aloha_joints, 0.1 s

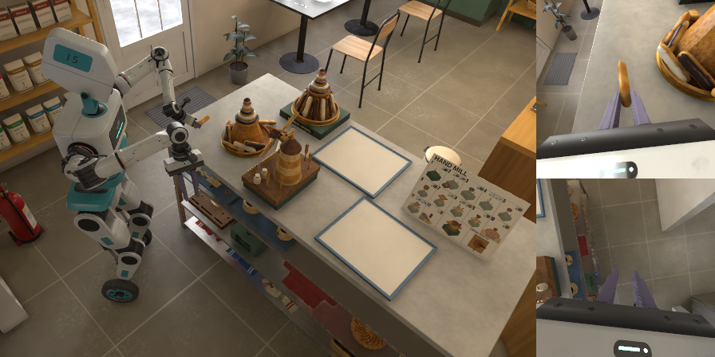R joints 141 43 -122 80 -72 101 87, 503 -364 314, 13 -22 -97, -87 -50 0, 32. L joints 109 53 -124 132 -122 97 137, 418 347 58, 35 53 -77, 83 -56 0, 22. Torso joints 372. Base. Camera 729 -1347 1469, 4 68 -73, 100 0 5
[1.895, 0.921, -2.166, 2.306, -2.137, 1.689, 2.389, 0.17, 2.453, 0.750, -2.134, 1.401, -1.253, 1.766, 1.526, 0.25, 0.372, 0.000, 0.000, 0.000]

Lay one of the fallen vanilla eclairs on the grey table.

[1.842, 0.905, -2.184, 2.287, -2.182, 1.673, 2.424, 0.15, 2.453, 0.750, -2.134, 1.401, -1.253, 1.766, 1.526, 0.25, 0.372, 0.000, 0.000, 0.000]
